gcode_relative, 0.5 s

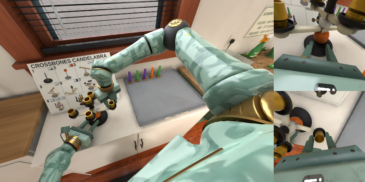R 484 -124 109, 0 2 -100, 14 -99 -2, 38. L 499 0 27, 57 -76 -30, -80 -60 0, 41. Base. Head -37 48. Camera 153 -47 551, 54 -40 -74, -60 -80 0

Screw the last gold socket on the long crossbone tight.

T1 G91 G1 X0.3 Y-0.4 Z0.4 A0.1 B0.1 C-2.8 S0.3
T2 G91 G1 X0.0 Y0.0 Z0.0 A0.0 B0.0 C0.0 S40.3
